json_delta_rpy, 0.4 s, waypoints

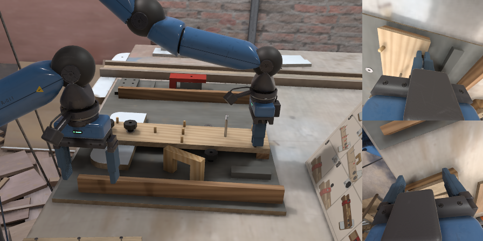R 339 -130 942, 5 1 -100, 100 5 5, 89. L 658 227 865, 1 0 -100, 22 -98 0, 7. Base. Camera 654 -749 1411, -19 87 -46, 98 22 2

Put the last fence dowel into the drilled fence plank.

{"right": {"position": {"x": 55.9, "y": 87.2, "z": -13.6}, "rotation": {"roll": 1.2, "pitch": 1.7, "yaw": -44.3}, "grip": 0.64}, "left": {"position": {"x": -0.7, "y": 0.2, "z": -1.2}, "rotation": {"roll": 0.0, "pitch": 0.3, "yaw": 0.0}, "grip": 0.21}, "base": {"forward": -0.1, "left": 0.2, "turn_left": 0.0}}
